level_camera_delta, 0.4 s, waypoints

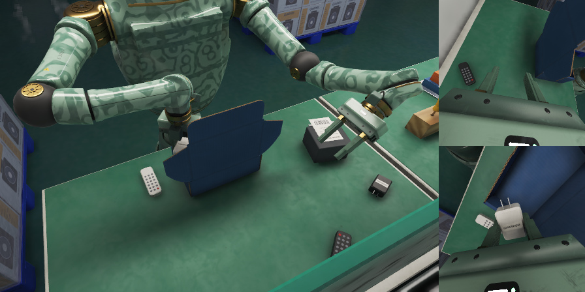R -115 604 556, -2 100 1, 97 2 -26, 45. L 278 515 475, -70 64 -33, -43 1 90, 54. Base. Camera 1536, -1 73 68, 100 1 0

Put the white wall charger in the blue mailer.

R589515532500448499487 L500500500 B500500500
